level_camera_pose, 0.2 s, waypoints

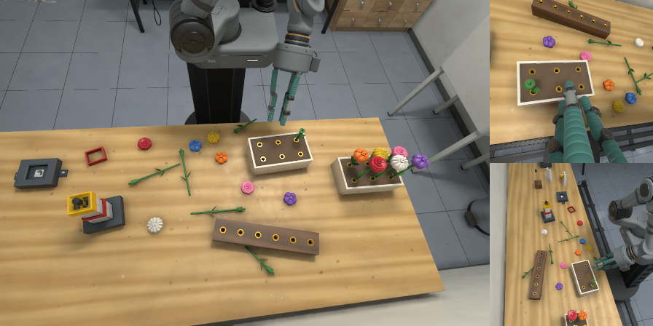R 153 590 416, -10 77 -63, -60 -55 -58, 32. Base. Camera 730, 8 91 41, 100 -9 0
R538648354490577437440445442032 B500500500

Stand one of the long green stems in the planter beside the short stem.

R531648352491586450421463451032 B500499500
